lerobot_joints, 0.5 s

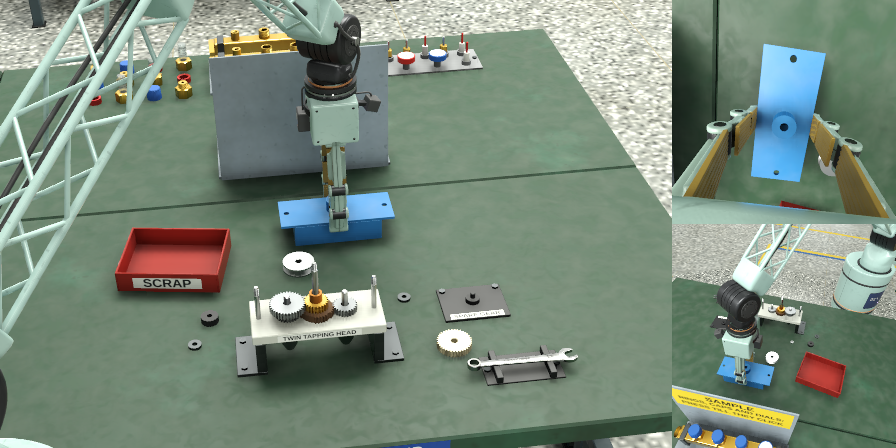R joints 72 56 78 0 46 56, 322 -883 53, 0 0 -100, -80 60 0, 83. Torso joints 156. Base. Camera -879 233 1137, 60 -56 -57, -70 -72 -3
{"j1.pos": 71.6, "j2.pos": 56.1, "j3.pos": 78.5, "j4.pos": -0.3, "j5.pos": 45.5, "j6.pos": 55.6, "grip.pos": 47, "t1.pos": 156.1, "forward.pos": 0.0, "left.pos": 0.0, "turn_left.pos": 0.0}

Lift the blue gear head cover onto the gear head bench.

{"j1.pos": 71.6, "j2.pos": 56.2, "j3.pos": 78.5, "j4.pos": -0.3, "j5.pos": 45.5, "j6.pos": 56.0, "grip.pos": 59, "t1.pos": 156.0, "forward.pos": -0.2, "left.pos": -0.1, "turn_left.pos": 0.0}
